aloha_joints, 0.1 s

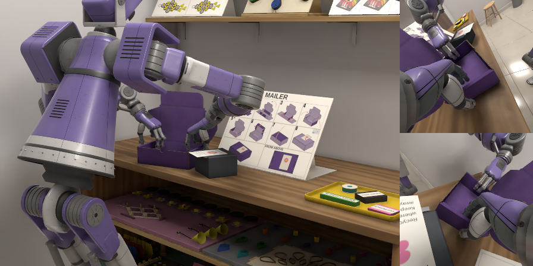R joints 86 44 -85 93 101 -53 -58, 461 -88 47, 4 0 -100, -8 100 0, 31, tips 15 23 124, 24 69 125, 6 70 125, -10 40 64. L joints 52 39 -38 102 75 -75 -50, 443 118 50, 4 0 -100, -9 100 0, 51, tips 15 -14 124, 24 -80 125, 6 -80 125, -10 -40 65. Torso joints 466. Base. Camera -1252 -1174 524, 83 52 -19, 53 -85 0
[0.906, 0.688, -0.655, 1.774, 1.316, -1.308, -0.868, 0.53, 0.015, -0.014, 0.124, 0.024, -0.080, 0.125, 0.006, -0.080, 0.125, -0.010, -0.040, 0.065, 1.506, 0.763, -1.481, 1.617, 1.758, -0.928, -1.017, 0.32, 0.015, 0.023, 0.124, 0.024, 0.069, 0.125, 0.006, 0.070, 0.125, -0.010, 0.040, 0.064, 0.466, 0.000, 0.000, 0.000]

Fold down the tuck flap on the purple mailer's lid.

[0.931, 0.721, -0.619, 1.865, 1.339, -1.332, -0.813, 0.56, 0.015, -0.012, 0.124, 0.024, -0.081, 0.125, 0.006, -0.081, 0.125, -0.010, -0.040, 0.066, 1.568, 0.813, -1.484, 1.707, 1.770, -0.917, -0.975, 0.32, 0.015, 0.024, 0.125, 0.024, 0.069, 0.125, 0.007, 0.070, 0.125, -0.010, 0.040, 0.065, 0.466, 0.000, 0.000, 0.000]
